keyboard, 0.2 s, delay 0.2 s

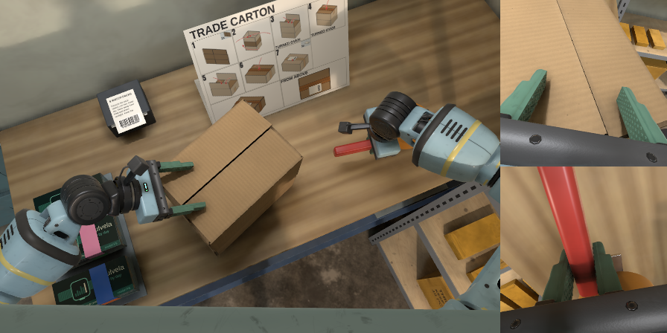R 302 872 376, 11 99 12, -19 -10 98, 22. L -124 740 228, 81 52 28, 32 1 -95, 80. Base. Camera 967, -1 94 34, 100 1 0

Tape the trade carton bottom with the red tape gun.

R> a11 r25 w15 i14 e8 l1 x22 L> x1
